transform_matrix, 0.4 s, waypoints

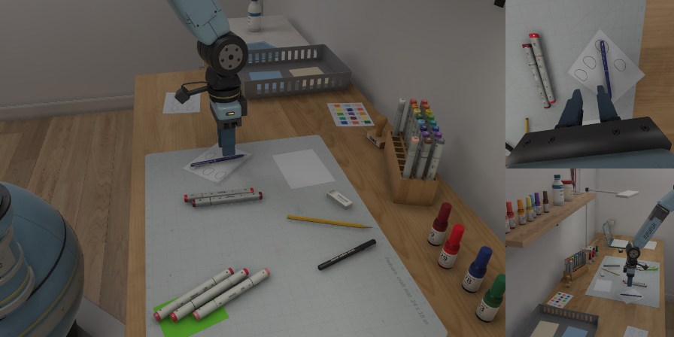R 425 464 71, 0 0 -100, -76 65 0, 28. Camera 918 -178 589, -45 68 -58, 84 55 0
matrix: -0.648 -0.762 -0.002 0.425 -0.762 0.648 -0.001 0.464 0.002 0.000 -1.000 0.071; gripper: 0.028

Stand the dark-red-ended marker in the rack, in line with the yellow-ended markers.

matrix: -0.712 -0.702 -0.005 0.519 -0.702 0.712 -0.001 0.432 0.004 0.003 -1.000 0.069
